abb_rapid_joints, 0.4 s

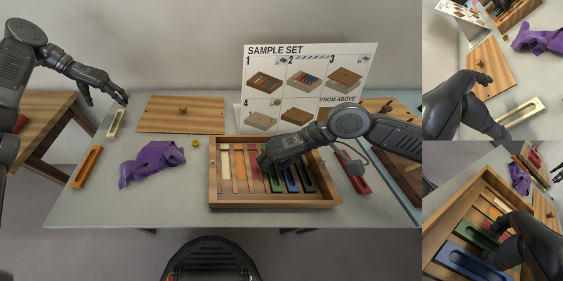R joints 93 69 -90 121 109 -58 -46, 384 -192 31, 2 -2 -100, -1 100 -2, 27, tips 15 26 124, 24 68 125, 6 68 125, -10 43 56, -22 41 51. L joints 89 42 -49 46 98 -104 -80, 594 364 111, 0 0 -100, -6 100 0, 96, tips 15 12 123, 23 -106 124, 6 -106 125, -10 -40 66, -21 -38 60. Torso joints 176. Base. Head 0 43. Camera 161 0 468, 60 0 -80, 0 -100 0
T_ROB_R: MoveAbsJ [93.2,68.7,-89.6,121.3,109.0,-58.2,-45.6], vmax, fine, tool0;
T_ROB_R: g_MoveTo 26.5;
T_ROB_R: Set_thumb [15.4,26.1,124.2];
T_ROB_R: Set_index [24.3,67.7,125.0];
T_ROB_R: Set_middle [6.3,67.7,125.5];
T_ROB_R: Set_ring [-9.9,42.9,55.9];
T_ROB_R: Set_little [-21.8,41.5,51.0];
T_ROB_L: MoveAbsJ [88.7,42.1,-49.3,45.7,98.2,-103.6,-80.4], vmax, fine, tool0;
T_ROB_L: g_MoveTo 96.0;
T_ROB_L: Set_thumb [15.1,12.3,123.0];
T_ROB_L: Set_index [23.3,-105.6,124.3];
T_ROB_L: Set_middle [6.0,-106.2,125.3];
T_ROB_L: Set_ring [-10.2,-39.9,66.4];
T_ROB_L: Set_little [-21.4,-38.5,60.1];
Set_torso [176.2];
Set_base [0.0,0.0,0.0];
Set_head [-0.1,43.1];

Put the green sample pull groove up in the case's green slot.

T_ROB_R: MoveAbsJ [93.3,68.6,-89.6,121.3,108.9,-58.3,-45.4], vmax, fine, tool0;
T_ROB_R: g_MoveTo 12.0;
T_ROB_R: Set_thumb [15.4,29.1,124.2];
T_ROB_R: Set_index [24.3,66.7,125.0];
T_ROB_R: Set_middle [6.3,65.7,125.5];
T_ROB_R: Set_ring [-10.1,43.2,55.8];
T_ROB_R: Set_little [-21.4,41.5,51.0];
T_ROB_L: MoveAbsJ [85.9,42.5,-48.8,46.9,98.1,-101.7,-81.3], vmax, fine, tool0;
T_ROB_L: g_MoveTo 89.0;
T_ROB_L: Set_thumb [15.1,4.3,124.0];
T_ROB_L: Set_index [23.3,-94.6,125.3];
T_ROB_L: Set_middle [6.0,-98.2,125.3];
T_ROB_L: Set_ring [-10.3,-39.8,66.8];
T_ROB_L: Set_little [-21.0,-38.4,59.9];
Set_base [0.1,0.0,0.0];
Set_head [-0.2,43.1];
